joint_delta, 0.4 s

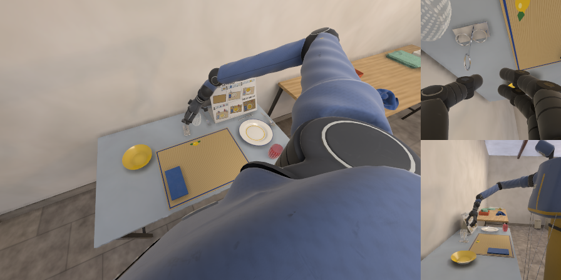R joints 85 63 -111 107 -33 2 -13, 757 -303 198, 29 49 -82, -80 59 7, 26, tips 0 -25 176, 15 23 178, -15 23 178. Torso joints 866. Base. Head -36 55. Camera 114 -51 910, 46 -33 -82, -58 -81 0

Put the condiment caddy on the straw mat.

R510471473399502612336501t500500500i500500501m500501501 B500500500
